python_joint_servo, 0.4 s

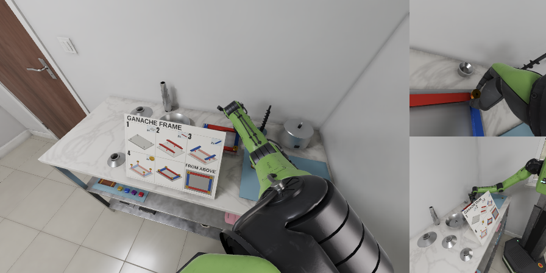R joints 27 39 58 -76 69, 502 -597 42, 0 0 -100, 9 -100 0, 16, tips 17 26 125, 15 70 125, 7 45 70, -10 42 62. Torso joints 797. Base. Head -38 48. Camera 112 -49 690, 53 -41 -74, -62 -79 0
arm.servo_j([0.469, 0.682, 1.010, -1.328, 1.210])
arm.gripper.move(0.016)
arm.move_thumb(0.017, 0.026, 0.125)
arm.move_index(0.015, 0.070, 0.125)
arm.move_middle(0.007, 0.045, 0.070)
arm.move_ring(-0.010, 0.042, 0.062)
torso.move(0.797)
base.move(0.000, 0.000, 0.000)
head.move(-0.663, 0.839)

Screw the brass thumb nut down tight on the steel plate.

arm.servo_j([0.470, 0.681, 1.009, -1.329, 1.210])
arm.gripper.move(0.006)
arm.move_thumb(-0.002, 0.034, 0.124)
arm.move_index(0.032, 0.063, 0.124)
arm.move_ring(-0.010, 0.042, 0.061)
